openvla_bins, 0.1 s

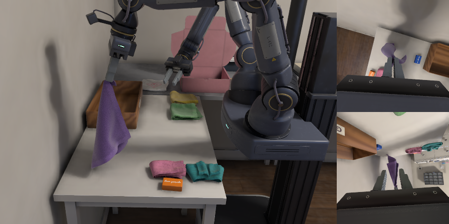R 7 -126 1279, -40 74 -54, 90 21 -38, 31. L -166 -101 883, -33 87 37, -20 -44 87, 4. Base. Camera 1371, 3 -91 -42

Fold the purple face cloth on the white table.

129 128 127 123 130 131 72 134 120 133 131 121 125 14 128 128 128
